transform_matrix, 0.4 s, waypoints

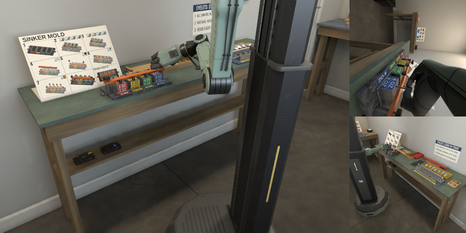R 292 -438 952, 54 -65 -53, 80 60 9, 2, tips 23 39 129, 24 67 131, 8 53 82, -13 50 73. Base. Camera 336 900 1420, -9 -87 -49, -99 11 -1
matrix: -0.258 0.799 0.544 0.292 0.473 0.595 -0.650 -0.438 -0.843 0.090 -0.531 0.952; gripper: 0.002; thumb: 0.023 0.039 0.129; index: 0.024 0.067 0.131; middle: 0.008 0.053 0.082; ring: -0.013 0.050 0.073
base: 0.000 0.000 0.000

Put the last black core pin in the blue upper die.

matrix: -0.258 0.799 0.544 0.292 0.473 0.595 -0.650 -0.439 -0.843 0.089 -0.531 0.945; gripper: 0.000; thumb: 0.023 0.042 0.128; index: 0.026 0.064 0.130; middle: 0.008 0.053 0.081
